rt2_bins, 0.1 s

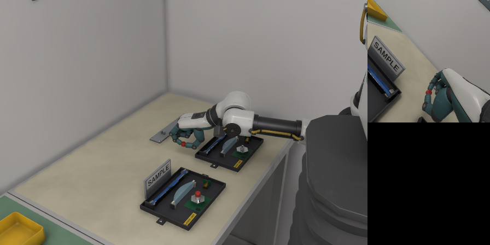R 476 -340 853, 30 -10 -95, 95 -3 31, 3, tips 18 34 106, 19 58 108, 6 45 63, -10 42 56, -22 42 51. Base. Camera 217 608 1477, 23 -85 -48, -97 -25 -1

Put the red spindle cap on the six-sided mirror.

0 114 122 128 130 128 119 255 128 128 128 128 128 128 128 128 128 128 128 128 128 128 128 128 128 128
